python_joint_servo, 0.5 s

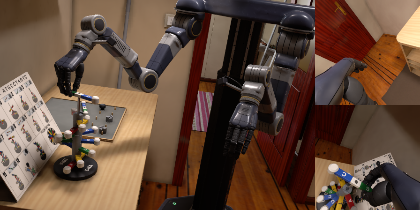R joints 21 50 9 80 9 -94 -18, 594 -397 1030, 4 4 -100, 99 -11 3, 10, tips 15 35 124, 23 60 126, 7 60 125, -10 43 56, -22 42 51. L joints -9 18 -5 114 -7 -96 12, 472 126 951, 0 0 -100, -100 0 0, 96, tips 15 12 123, 21 -106 124, 4 -106 125, -13 -107 122, -28 -104 102. Torso joints 615. Base. Camera 1460 254 1417, -87 -35 -35, -41 90 12
right.servo_j([0.373, 0.877, 0.153, 1.390, 0.165, -1.635, -0.322])
right.gripper.move(0.010)
right.move_thumb(0.015, 0.035, 0.124)
right.move_index(0.023, 0.060, 0.126)
right.move_middle(0.007, 0.060, 0.125)
right.move_ring(-0.010, 0.043, 0.056)
right.move_little(-0.022, 0.042, 0.051)
left.servo_j([-0.163, 0.316, -0.093, 1.984, -0.128, -1.670, 0.207])
left.gripper.move(0.096)
left.move_thumb(0.015, 0.012, 0.123)
left.move_index(0.021, -0.106, 0.124)
left.move_middle(0.004, -0.106, 0.125)
left.move_ring(-0.013, -0.107, 0.122)
left.move_little(-0.028, -0.104, 0.102)
torso.move(0.615)
base.move(0.000, 0.000, 0.000)

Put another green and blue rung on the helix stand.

right.servo_j([0.365, 0.789, 0.158, 1.393, 0.162, -1.550, -0.323])
right.gripper.move(0.000)
right.move_thumb(0.018, 0.060, 0.114)
right.move_index(0.022, 0.047, 0.121)
right.move_middle(0.006, 0.049, 0.121)
right.move_ring(-0.010, 0.042, 0.056)
